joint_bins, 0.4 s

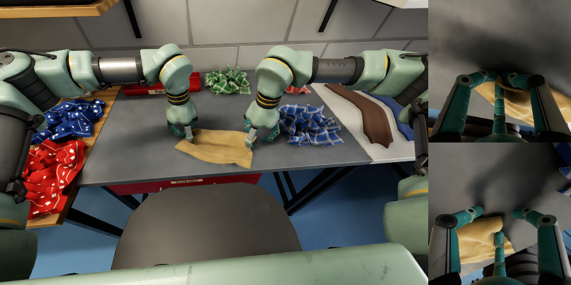R joints 99 41 -97 118 -117 103 24, 435 -172 794, 1 1 -100, -94 -34 -2, 57, tips 0 -42 147, 29 17 146, -29 16 146. L joints 98 22 -96 103 -116 103 8, 471 59 791, 1 0 -100, 77 -64 1, 10, tips 0 12 143, 12 -7 143, -10 -6 143. Torso joints 178. Base. Head -5 51. Camera 99 -7 1208, 62 -5 -78, -8 -100 0

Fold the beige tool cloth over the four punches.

128 128 128 128 128 128 128 87 128 137 127 135 132 131 121 132 131 128 128 128 128 128 128 128 34 128 128 128 129 127 129 126 127 129 128 128 128 128 128 128
